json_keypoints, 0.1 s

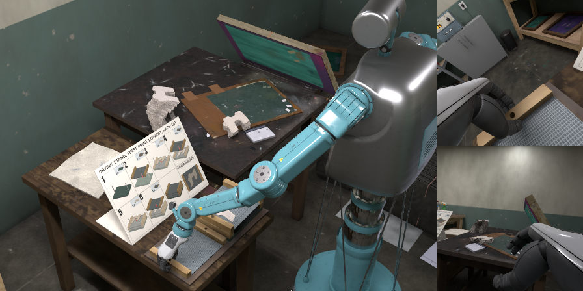R 245 -343 197, 43 61 -67, 89 -18 41, 55, tips 15 11 124, 21 82 126, 4 82 126. L 415 638 29, 11 -18 -98, -4 -98 17, 18, tips 15 -29 124, 21 -62 125, 4 -63 125. Base. Camera -484 1594 1500, 47 -64 -60, -80 -59 1
{"right": {"points": [193.5, -415.7, 277.3, 211.5, -336.1, 181.6, 278.9, -349.5, 212.9], "thumb": [14.7, 11.4, 124.3], "index": [20.9, 81.8, 125.5], "middle": [4.0, 81.9, 125.6]}, "left": {"points": [401.3, 659.2, 146.4, 413.7, 619.3, 32.3, 415.4, 656.7, 25.8], "thumb": [15.3, -29.4, 123.9], "index": [20.9, -61.8, 125.1], "middle": [4.1, -62.9, 125.0]}, "base": [0.0, 0.0, 0.000]}

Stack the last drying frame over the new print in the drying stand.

{"right": {"points": [193.4, -415.8, 277.3, 211.4, -336.1, 181.5, 278.9, -349.6, 213.0], "thumb": [14.8, 11.1, 124.3], "index": [20.8, 82.6, 125.5], "middle": [4.1, 81.9, 125.6]}, "left": {"points": [400.9, 659.5, 149.4, 414.1, 626.7, 34.2, 415.0, 649.2, 30.2], "thumb": [17.3, -49.4, 117.9], "index": [20.2, -49.2, 121.2], "middle": [4.1, -54.9, 123.0]}, "base": [0.1, -0.3, 0.000]}
